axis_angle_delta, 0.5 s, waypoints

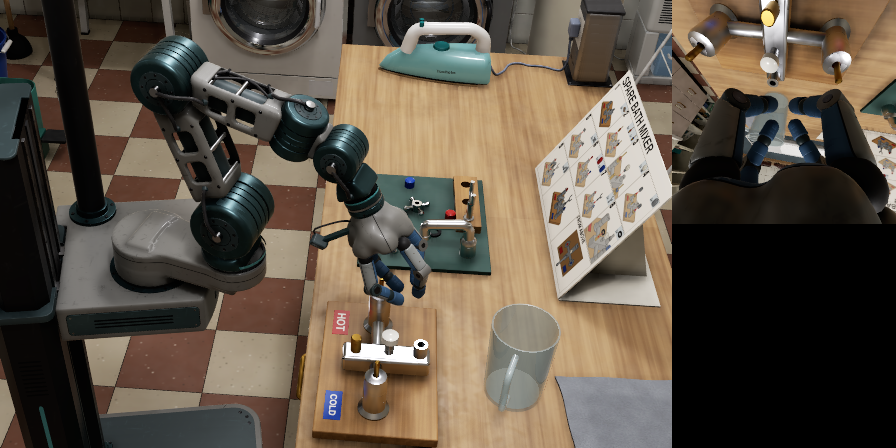R 479 -218 173, 41 -22 -88, 75 64 19, 27, tips 0 -24 157, 22 0 156, 0 22 156, -24 0 156. Base. Camera 187 -1316 1221, 12 77 -63, 99 -13 3

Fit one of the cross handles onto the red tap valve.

position: 8.3 18.8 0.0; rotation: 0.43 -0.33 0.84 13.9; gripper: 3.2; thumb: 0.0 -0.1 0.1; index: 0.3 0.0 0.2; middle: 0.0 0.3 0.2; ring: -0.1 0.0 0.2
base: 0.0 0.0 0.0
